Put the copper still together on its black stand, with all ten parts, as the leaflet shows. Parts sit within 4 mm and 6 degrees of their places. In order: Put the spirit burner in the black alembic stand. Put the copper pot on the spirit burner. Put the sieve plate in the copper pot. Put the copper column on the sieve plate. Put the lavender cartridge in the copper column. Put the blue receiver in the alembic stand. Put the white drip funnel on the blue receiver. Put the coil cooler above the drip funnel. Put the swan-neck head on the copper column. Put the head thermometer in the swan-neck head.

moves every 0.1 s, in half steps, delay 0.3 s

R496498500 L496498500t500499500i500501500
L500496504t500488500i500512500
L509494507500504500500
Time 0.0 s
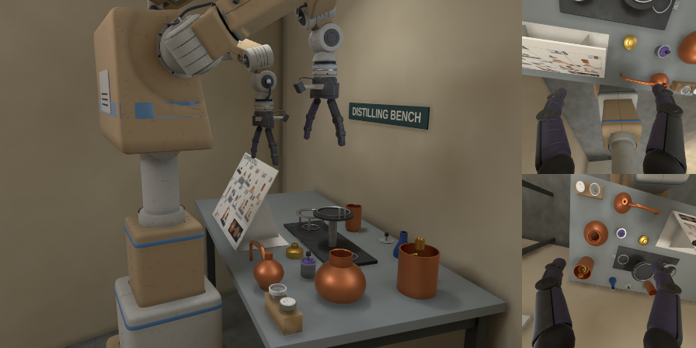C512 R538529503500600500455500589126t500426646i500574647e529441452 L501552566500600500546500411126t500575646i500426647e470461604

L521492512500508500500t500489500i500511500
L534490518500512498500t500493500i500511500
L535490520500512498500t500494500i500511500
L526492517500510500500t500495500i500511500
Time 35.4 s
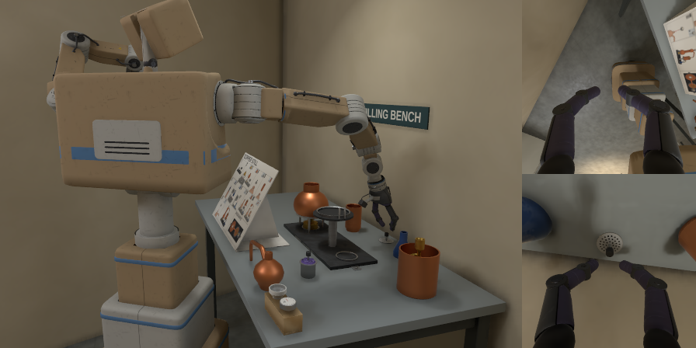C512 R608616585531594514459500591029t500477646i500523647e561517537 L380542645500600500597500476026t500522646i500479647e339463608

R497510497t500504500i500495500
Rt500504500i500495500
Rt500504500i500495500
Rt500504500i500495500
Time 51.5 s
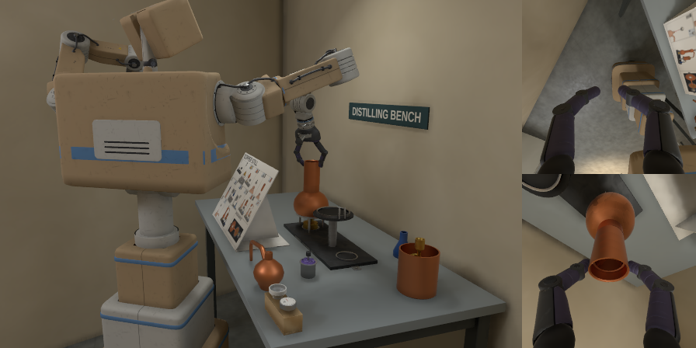C512 R545565611518594530415500552051t500466646i500534646e555483545 L380542645500600500597500476026t500522646i500479647e339463608

hold
hold
hold
Rt500513497i500481496
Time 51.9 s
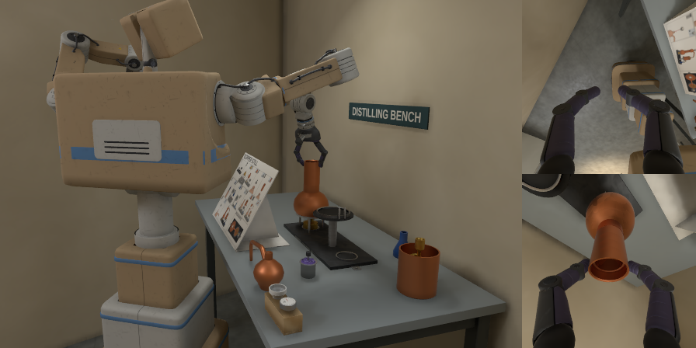C512 R545565611518594529415500552051t500466646i500534646e555483545 L380543645500600500597500476026t500522646i500479647e339463608

R497494497t500504499i500494499
R497486497t500499500i500501500
R497478497t500497500i500503500
R499464499499500501500t500495500i500505500
R497458497t500491500i500509500
R493466496495500503500t500493500i500507500
R486482495492500503500t500497500
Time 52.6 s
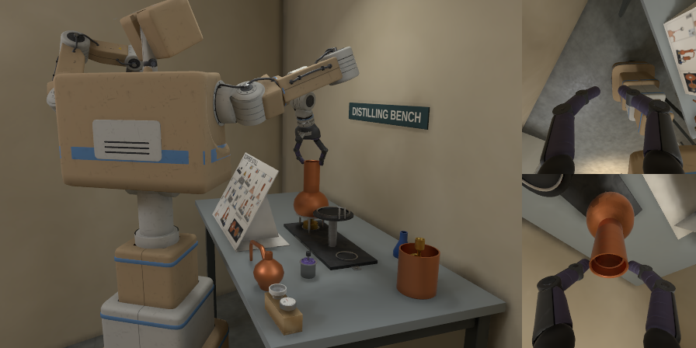C512 R545562611518594529415500552056t500463646i500536647e555483545 L380542645500600500597500476026t500522646i500479647e339463608

R480492493492500503500
R478496491493500505500
hold
hold
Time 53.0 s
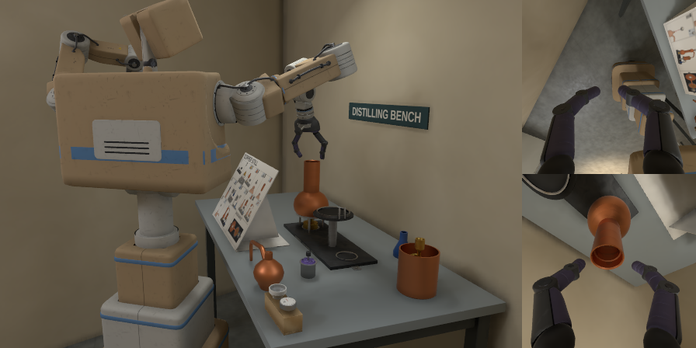C512 R543557610516595525415500552071t500456646i500543647e553480545 L380542645500600500597500476026t500522646i500479647e339463608

R497498497
hold
B499500499
B494501491
B484503477
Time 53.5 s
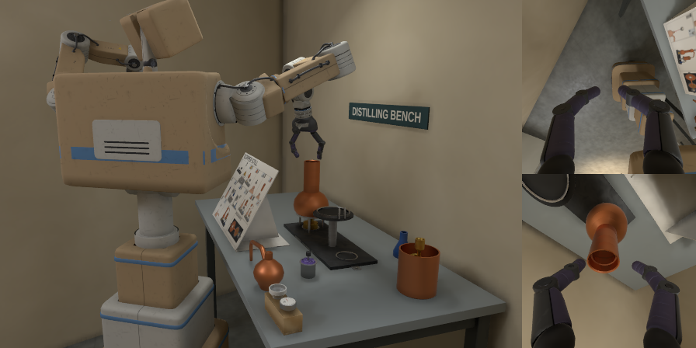C512 R541557609514596523415500552071t500456646i500543647e552479546 L380542645500600500597500476026t500522646i500479647e339463608

B473505461
B463507447
B456508437
B451510428
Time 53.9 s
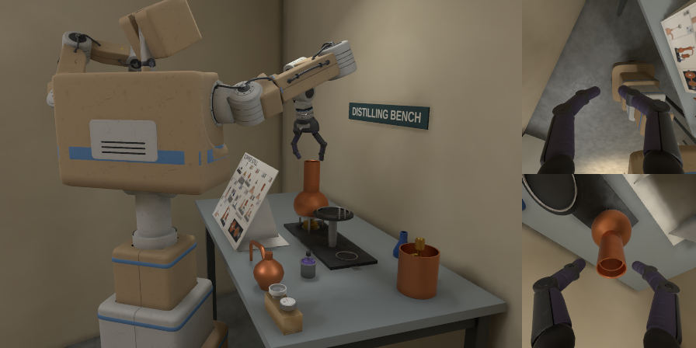C512 R542557604515596522416500555071t500456646i500543647e552479540 L382543644500600500596500473026t500522646i500479647e340463608

B449511426
B451510430
B457508438
B465507449
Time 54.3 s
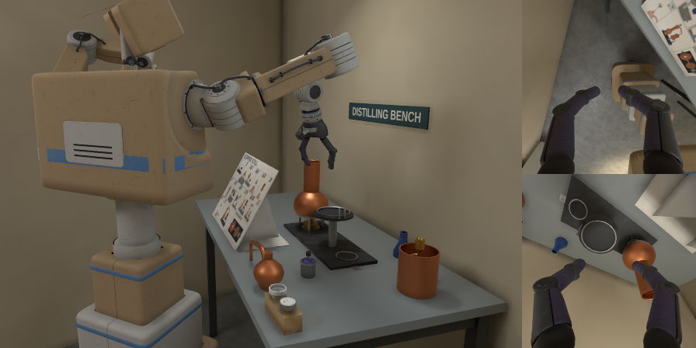C512 R545557566519596520427500568071t500456646i500543647e544479501 L394542633500600500590500457026t500522646i500479647e346463605

B475505463
B486503480
hold
hold
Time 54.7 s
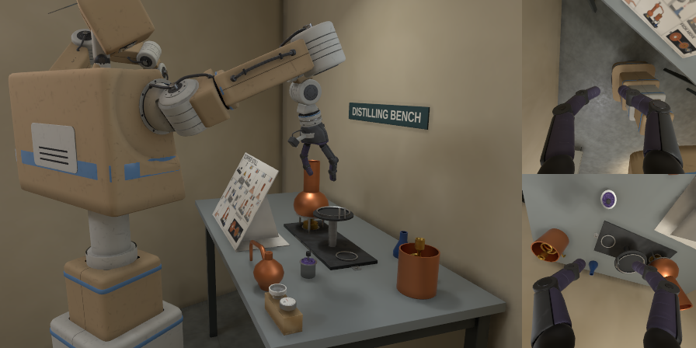C512 R540557524522596516441500581071t500456646i500543647e528479464 L405542619500600500580500440026t500522646i500479647e354463602

hold
hold
hold
hold
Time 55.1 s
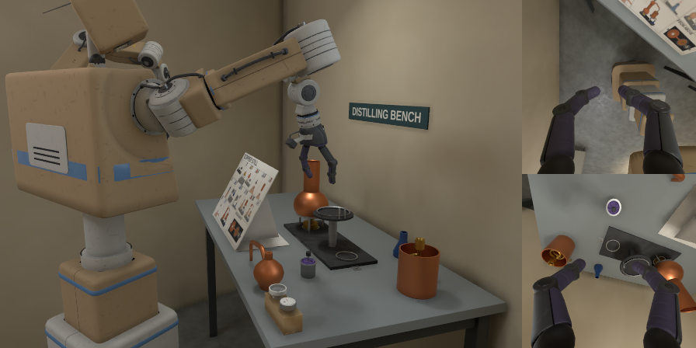C512 R540557520523596515443500582071t500456646i500543647e524479458 L407543618500600500579500438026t500522646i500479647e355463601

hold
R498500499t500501500i500499500
R494510498t500512500i500488500
R491526495501500498500t500512500
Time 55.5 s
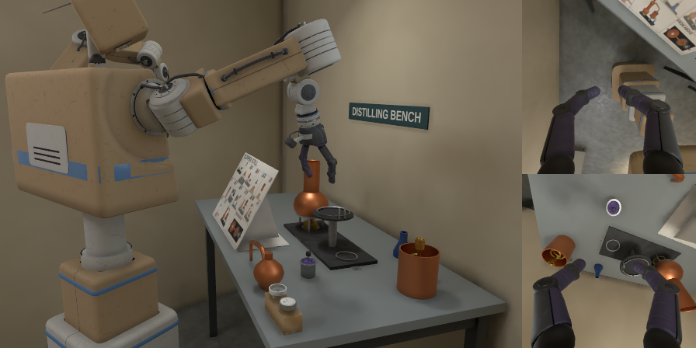C512 R539557520523596516443500582071t500456646i500543647e524479457 L406542618500600500579500438026t500522646i500479647e354463601

R487554496t500512500i500488500
R483578494503500497500t500502500i500497500
R479594493504500495500t500507499i500490498
R477602493504500495500t500502500i500497500
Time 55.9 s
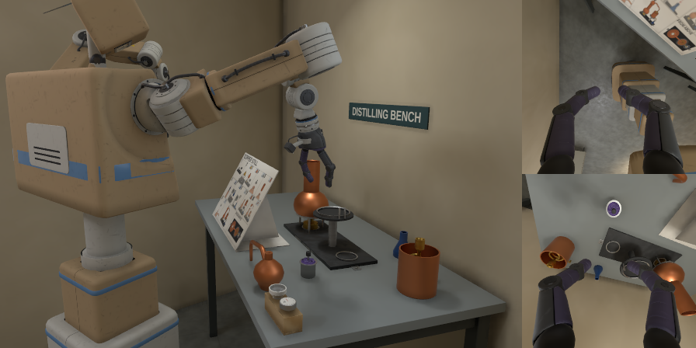C512 R539560520523596515443500582054t500465646i500536647e525480457 L406543618500600500579500438026t500522646i500479647e354463601

R475604494504500495500t500508499i500489498
R475600494506500496500t500500501i500501501
R480586496t500505499i500493499
R489566496t500498500i500503501
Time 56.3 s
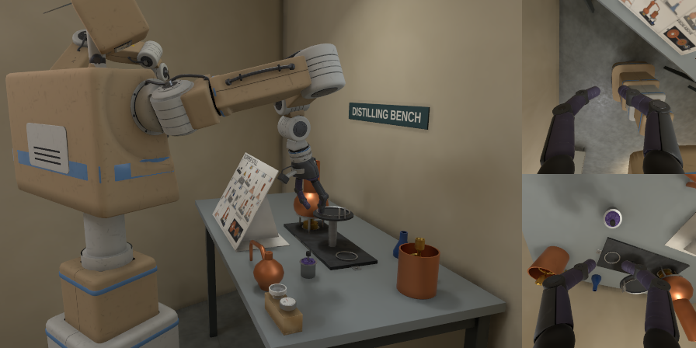C512 R535582519526595517443501582038t500472646i500527646e528490460 L406542618500600500579500438026t500522646i500479647e354463601

R494542498501498498500t500499500
R496524499
R498510499
R498504499
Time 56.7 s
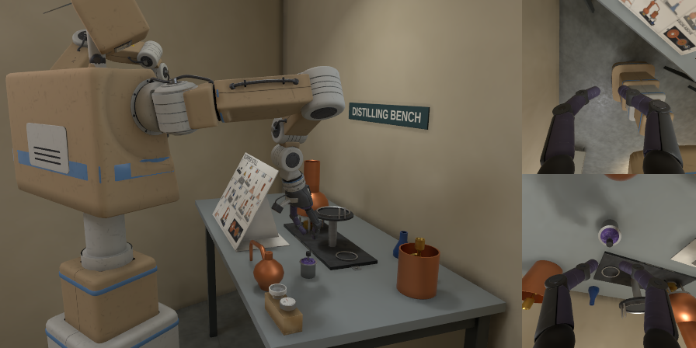C512 R532599518528594519443500582032t500475645i500524646e529501463 L406542618500600500579500438026t500522646i500479647e354463601

R498502499
R498502499
hold
hold
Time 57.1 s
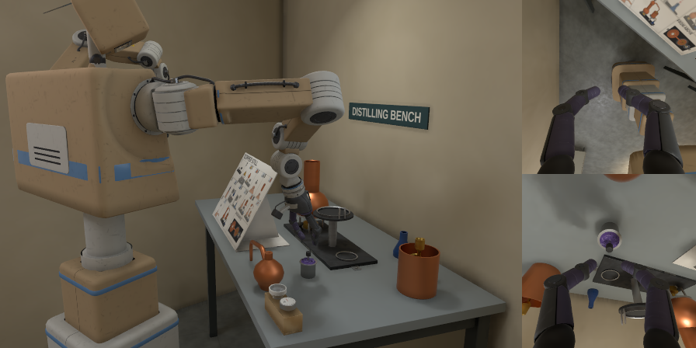C512 R532602518528594519443500582036t500473646i500526646e529504464 L406542618500600500579500438026t500522646i500479647e354463601

hold
R498506499t500504500i500495500
R499518497502502501500e499522497
R499530497t500504500e499538496
R498536499t500504500i500495500
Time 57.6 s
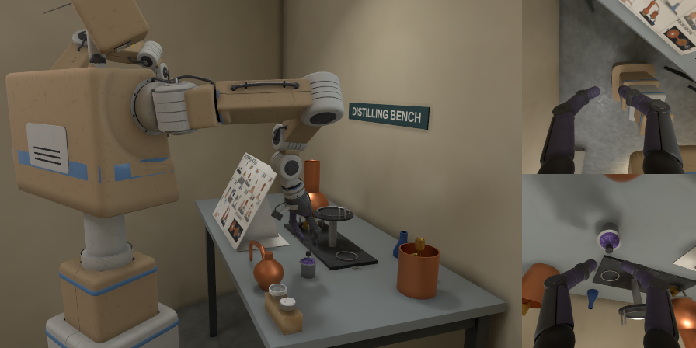C512 R532602518528594519443500582036t500473646i500526646e529504464 L406543618500600500579500438026t500522646i500479647e354463601

R498534499t500504500i500495500
R498522499t500504500i500495500
R497512497t500504500i500495500
Rt500504500i500495500
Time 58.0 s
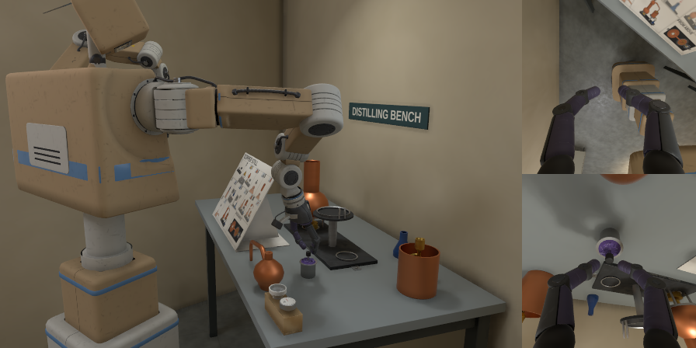C512 R532609518528594519444500583024t500479646i500520646e530510464 L406543618500600500579500438026t500522646i500479647e354463601

Rt500504500i500495500
Rt500504500i500495500
Rt500504500i500495500
Rt500501500i500497499
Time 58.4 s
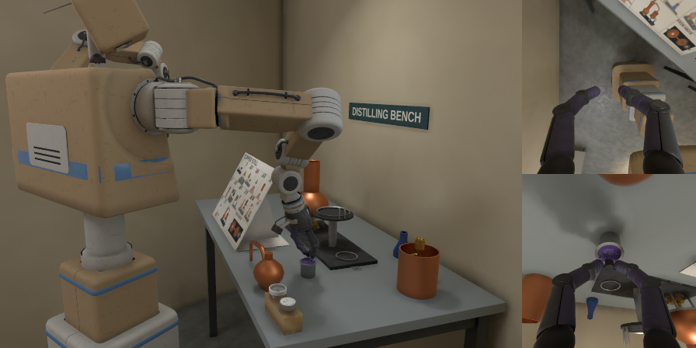C512 R532612518528594520443500582014t500484646i500515647e529512464 L406542618500600500579500438026t500522646i500479647e354463601

Rt500504498i500492496
Rt500508496i500488494
R498496499i500488494
R498484499t500509496i500488495
R497466501
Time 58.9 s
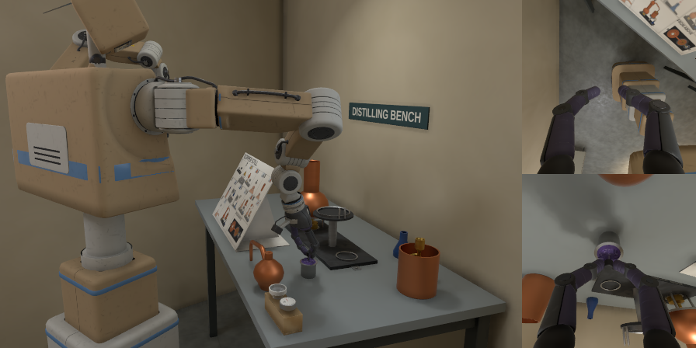C512 R532612518528594520443500582010t500486646i500512647e529512464 L406543618500600500579500438026t500522646i500479647e354463601

R497438510t500508497
R497416516
R498398525
R497392528e494440519
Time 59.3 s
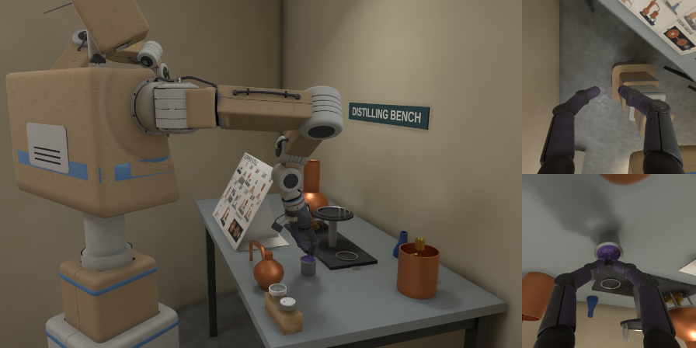C512 R532609518528594520443499582008t500487645i500512646e530511463 L406543618500600500579500438026t500522646i500479647e354463601

R496390532e490436524
R496390532e486432523
R495388534e480422523
R496390532e473416525
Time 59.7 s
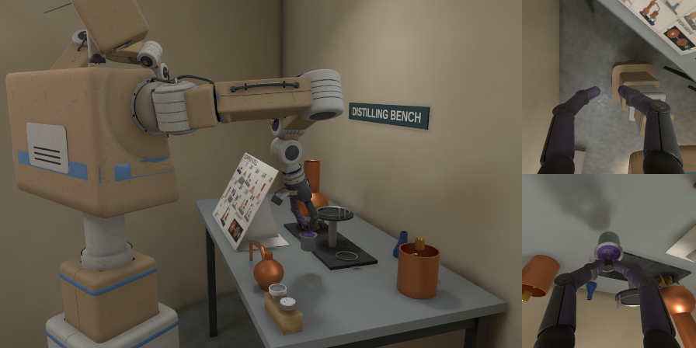C512 R532590523528594520443499582008t500486646i500512646e529500464 L406543618500600500579500438026t500522646i500479647e354463601

R495388534e465410524
R493392534e459414522
R492396531e460430521
R493404529e460440519
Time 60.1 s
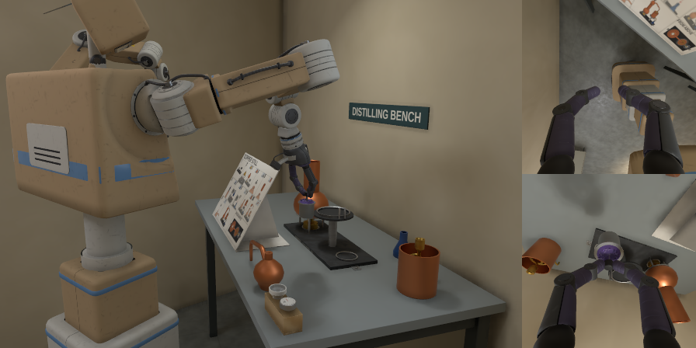C512 R531568530528594520443499582008t500486646i500512646e525484468 L406542618500600500579500438026t500522646i500479647e354463601

R493430521e465452516
R496452513e475466513
R498476506
hold
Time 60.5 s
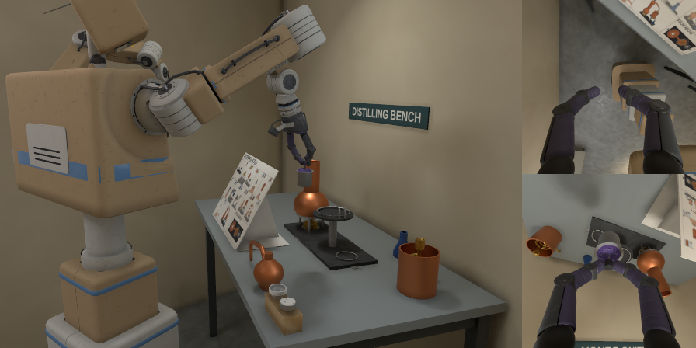C512 R530547536528594520444499583008t500486646i500512646e517469471 L406543618500600500579500438026t500522646i500479647e354463601

hold
hold
R497498497
hold
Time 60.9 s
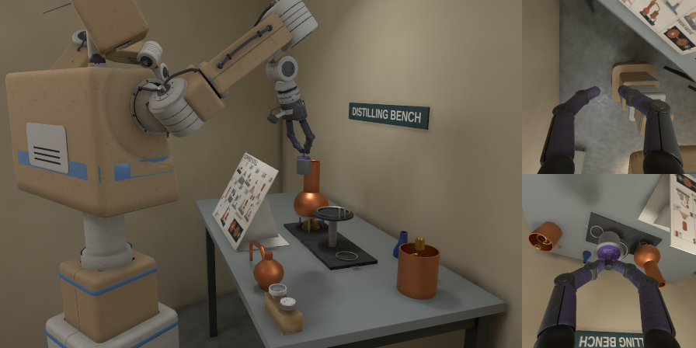C512 R530541539528594520444500583008t500486646i500512646e514464472 L406543618500600500579500438026t500522646i500479647e354463601

B504500502
B511500506
B520500510
B528501514
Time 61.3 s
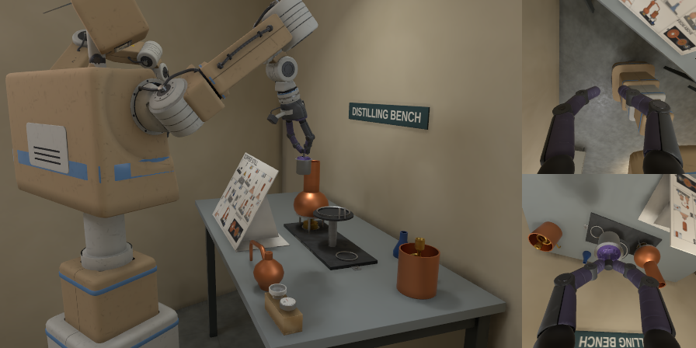C512 R529541538528594520443500582008t500486646i500512646e514464472 L406543618500600500579500438026t500522646i500479647e354463601

B534501517
B538501519
B540501520
B542501521
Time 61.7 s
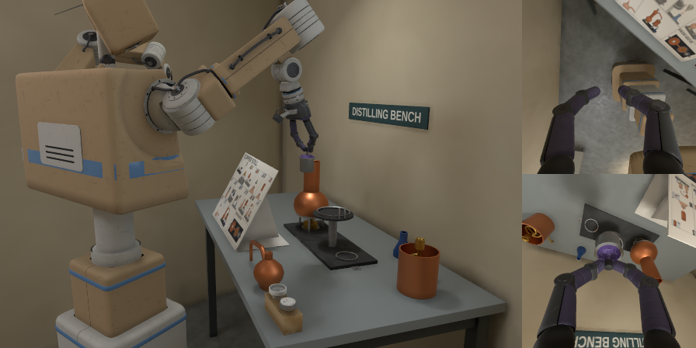C512 R534541550527594521441500581008t500486645i500512646e519465481 L408543625500600500581500441026t500522646i500479647e356463606

B540501520
B536501519
B531500516
B525500513
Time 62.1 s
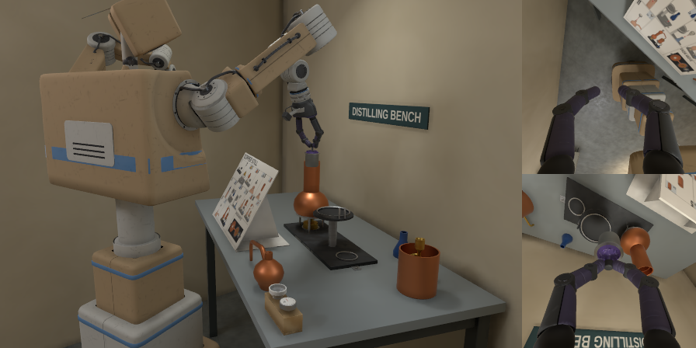C512 R540541571526594522436500577008t500486646i500512646e529465501 L410543639500600500584500446026t500522646i500479647e359463616

B518500509
B509500505
hold
hold
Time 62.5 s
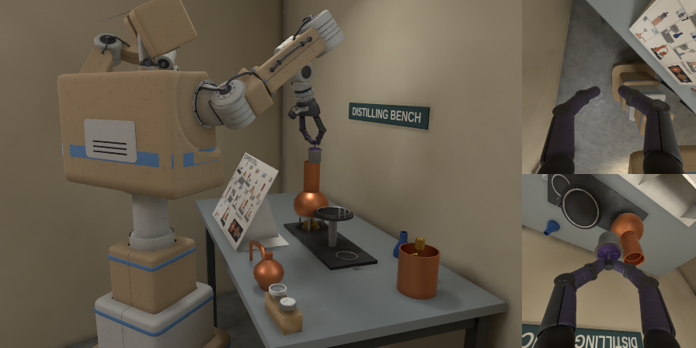C512 R544541587525594523433500574008t500486645i500512646e537464518 L411543649500600500586500449026t500522646i500479647e361463625

hold
hold
hold
hold
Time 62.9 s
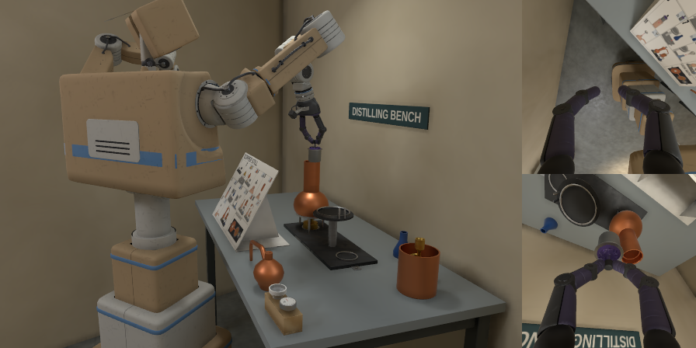C512 R544541588525594524433500574008t500486645i500512646e538464520 L411542650500600500587500450026t500522646i500479647e361463626

hold
R497490510
R500484527
R500478554
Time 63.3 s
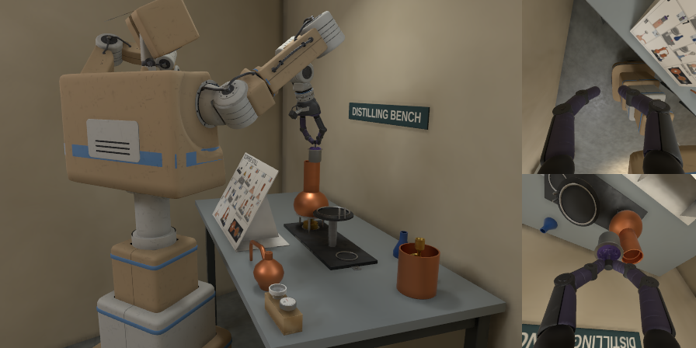C512 R544541589525594523433500574008t500486646i500512646e538465521 L411543650500600500587500450026t500522646i500479647e362463626

R501474576
R499478584
R498486577501500498500
R498502550
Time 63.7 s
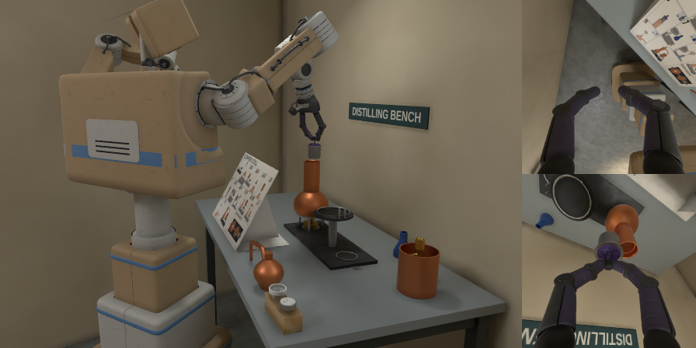C512 R545538597525594523433500574008t500486645i500512646e535464526 L411542650500600500587500450026t500522646i500479647e362463626

R498512521
R502518505
R501518498
R499514497
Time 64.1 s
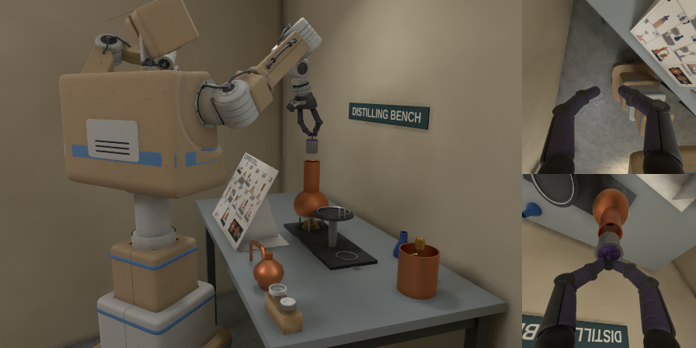C512 R544537611525594522433500574008t500486646i500512646e526466540 L411543651500600500587500450026t500522646i500479647e362463626

R499506497
R499502497
R500502496
hold
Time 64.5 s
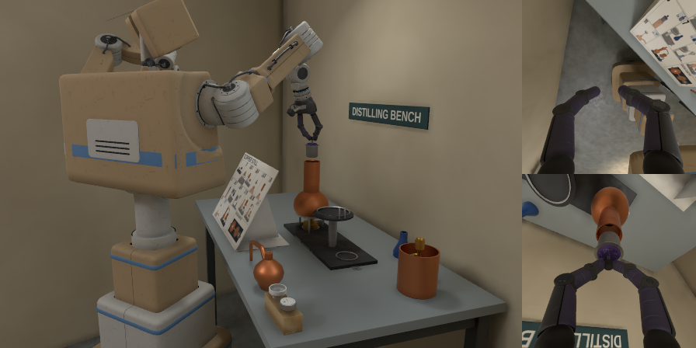C512 R544541611525594523433500574008t500486646i500512646e527468541 L411543650500600500587500450026t500522646i500479647e362463626

hold
L499498497
hold
hold
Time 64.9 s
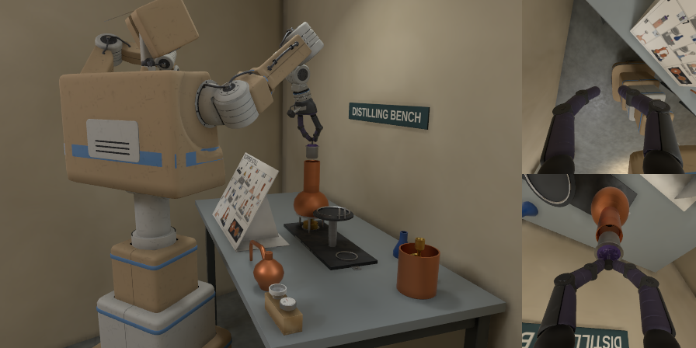C512 R545542611525594523433500574008t500486646i500512646e527468541 L411543650500600500587500450026t500522646i500479647e362463626

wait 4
R499500497
R499504497
R500508496
R500510496
R499508497
R497508496
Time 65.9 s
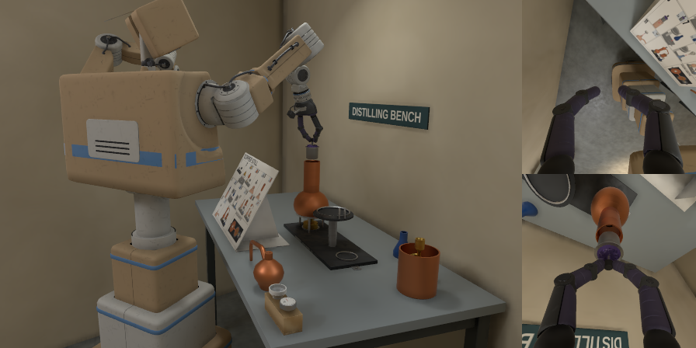C512 R545543611525594523433500574008t500486646i500512646e528468541 L411543650500600500587500450026t500522646i500479647e362463626

R497508496
R499510497
R499510497
R499510497
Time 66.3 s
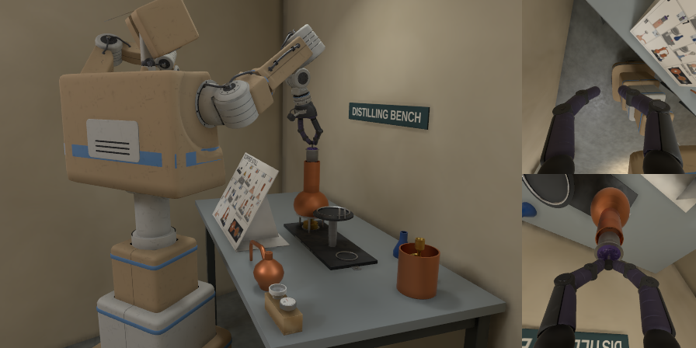C512 R545545611525594523433500574008t500486646i500512646e528470541 L411543650500600500587500450026t500522646i500479647e362463626

R499508497
R499508497
R497508496
R497508496e496502507
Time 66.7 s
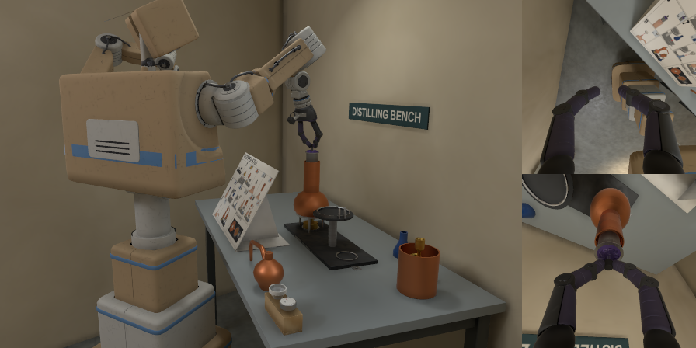C512 R545548611525594523433500574008t500486646i500512646e529471541 L411543650500600500587500450026t500522646i500479647e362463626

R499508497
R499508497
R499510497
R499510497
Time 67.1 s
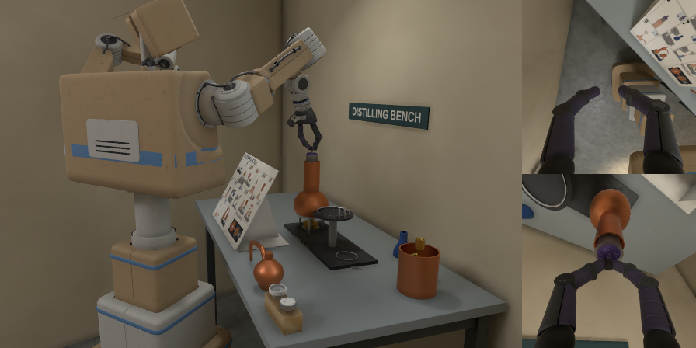C512 R545550611525594523433500574008t500486646i500512646e530472542 L411543650500600500587500450026t500522646i500479647e362463626

R499510497
R499508497
R499508497
R499508497
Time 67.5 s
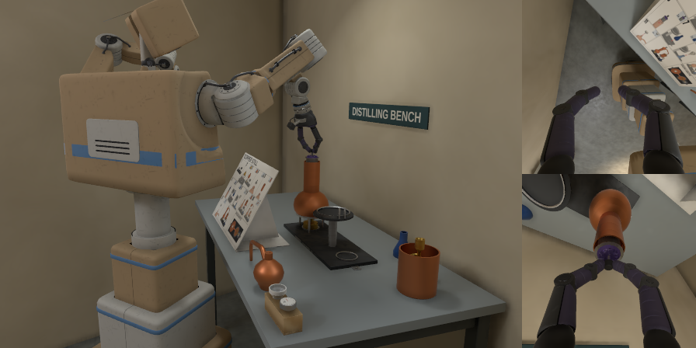C512 R545552611525594523433500574008t500486646i500512646e530472542 L411543650500600500587500450026t500522646i500479647e362463626

R499508497
R500508496
R498510495
R497510496
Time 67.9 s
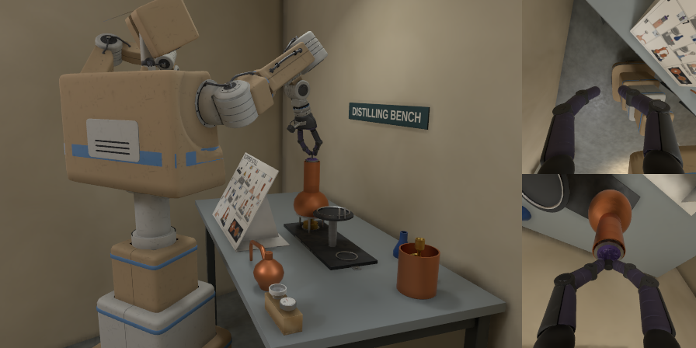C512 R545555611525594523433500574008t500486646i500512646e531474542 L411543650500600500587500450026t500522646i500479647e362463626

R499508497
R499508497
R499508497
R499508497t500509496i500489496
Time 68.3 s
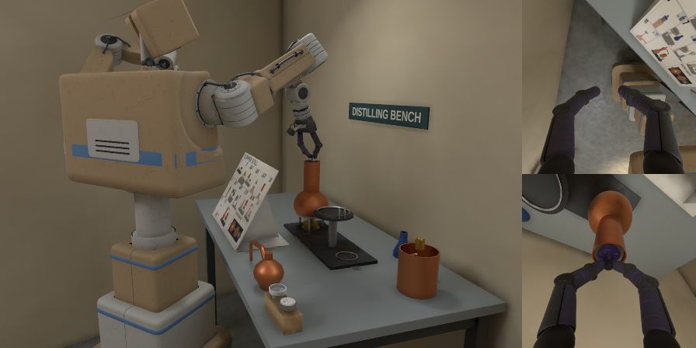C512 R545557611525594523433500574008t500486646i500512646e531475543 L411543650500600500587500450026t500522646i500479647e362463626

R499508497
R499510497
R499506497
R499496497
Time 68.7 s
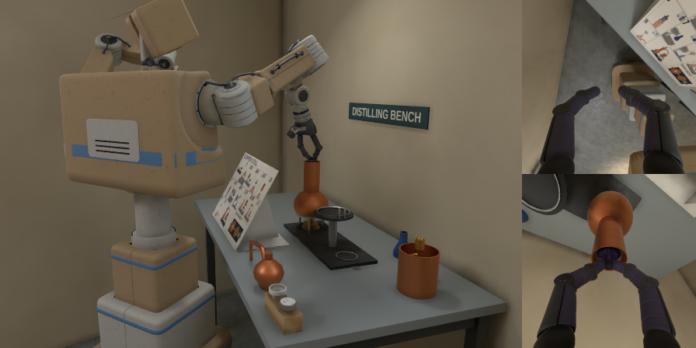C512 R545559611525594523433500574008t500487645i500512646e532476543 L411543650500600500587500450026t500522646i500479647e362463626

hold
R499498497
hold
hold
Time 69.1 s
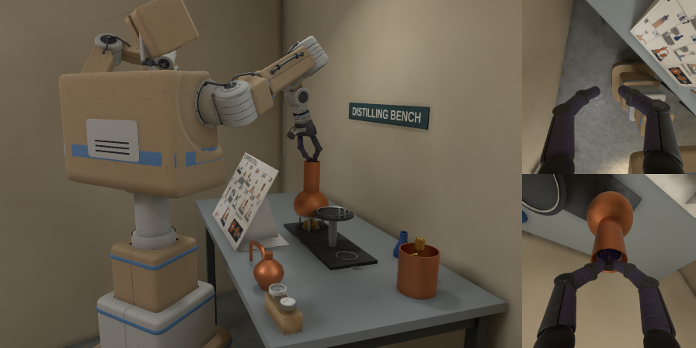C512 R545560611525594523433500574008t500487645i500512646e532477543 L411543650500600500587500450026t500522646i500479647e362463626

hold
R499496497t500507497i500489496
R499494497t500503499i500495498
R499488497t500499500i500501500
R499482497t500498500i500503500
R499476497t500497500i500504500
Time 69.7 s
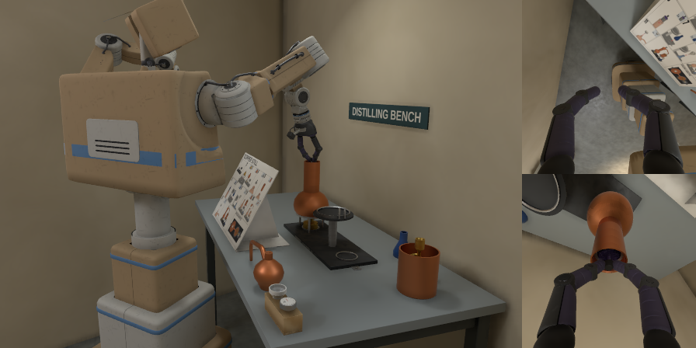C512 R545560611525594523433500574008t500487645i500512646e532477543 L411543650500600500587500450026t500522646i500479647e362463626

R499478497
R499484497i500503500
Rt500499500
Rt500499500
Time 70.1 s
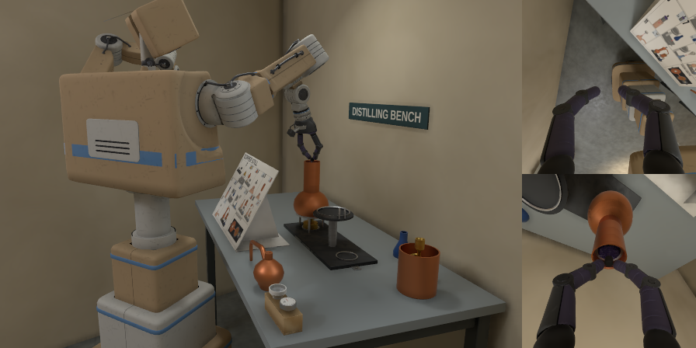C512 R545557611525594523433500574013t500485645i500515647e532476543 L411543650500600500587500450026t500522646i500479647e362463626

hold
R499496497t500493501i500506500
R501486494t500485501i500514500
R508476488
R527468471
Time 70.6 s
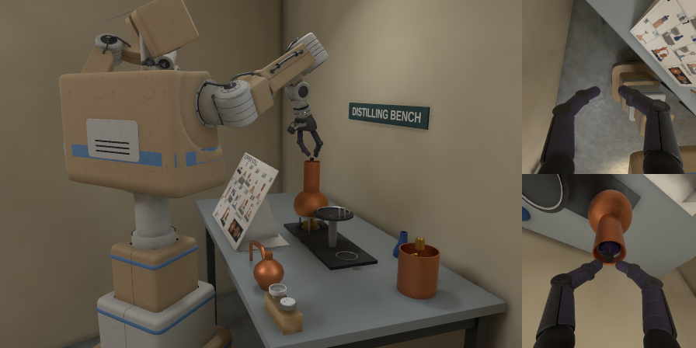C512 R545556611525594523433500574019t500482646i500518647e531475542 L411543650500600500587500450026t500522646i500479647e362463626

R548468452i500504500
R567480435
R576498426
R580514423
